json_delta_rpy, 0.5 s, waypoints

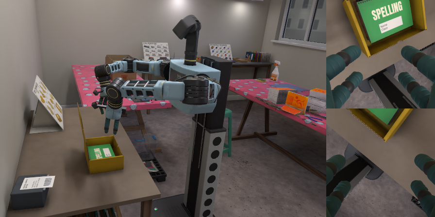R 434 -151 211, -14 28 -95, 55 -77 -31, 78, tips 18 -48 131, 19 47 131, -19 47 131, -19 -47 131. L 488 139 250, 1 -44 -90, -30 -86 41, 45, tips 19 31 131, 19 -30 131, -19 -31 131, -19 31 131. Base. Camera 704 1200 729, -37 -86 -34, -93 37 6

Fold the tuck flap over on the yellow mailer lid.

{"right": {"position": {"x": 81.9, "y": 1.6, "z": 62.7}, "rotation": {"roll": 15.4, "pitch": 15.4, "yaw": -21.7}, "grip": 0.73, "thumb": {"thumb_x": 0.0, "thumb_y": -1.7, "thumb_z": -0.1}, "index": {"index_x": 0.0, "index_y": 2.1, "index_z": -0.1}, "middle": {"middle_x": 0.0, "middle_y": 2.5, "middle_z": -0.1}, "ring": {"ring_x": 0.0, "ring_y": -2.4, "ring_z": -0.1}}, "left": {"position": {"x": 99.7, "y": -7.1, "z": 45.6}, "rotation": {"roll": -18.5, "pitch": 18.8, "yaw": 10.6}, "grip": 0.56, "thumb": {"thumb_x": 0.0, "thumb_y": 8.1, "thumb_z": 0.0}, "index": {"index_x": 0.0, "index_y": -9.0, "index_z": 0.0}, "middle": {"middle_x": 0.0, "middle_y": -8.6, "middle_z": 0.0}, "ring": {"ring_x": 0.0, "ring_y": 8.7, "ring_z": 0.0}}, "base": {"forward": 0.0, "left": 0.2, "turn_left": 0.0}}
